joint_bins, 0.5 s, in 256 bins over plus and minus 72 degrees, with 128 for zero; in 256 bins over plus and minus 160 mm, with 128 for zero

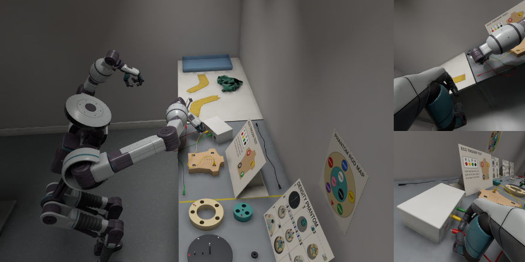R joints 133 -8 -98 70 64 -104 148, 828 241 41, 30 13 -94, 38 -93 -1, 0, tips 26 43 134, 27 68 136, 9 56 78. L joints 148 98 -59 124 101 -102 29, 429 496 334, 0 0 -100, -100 -1 0, 9, tips 24 -37 133, 26 -79 135, 8 -54 93. Torso joints 286. Base. Camera 418 -1527 1357, 17 79 -59, 97 -24 -3

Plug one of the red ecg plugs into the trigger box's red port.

124 126 133 126 120 122 136 0 128 128 128 129 128 128 128 128 129 128 128 128 128 128 128 128 19 128 128 128 128 128 128 128 128 128 127 128 128 128
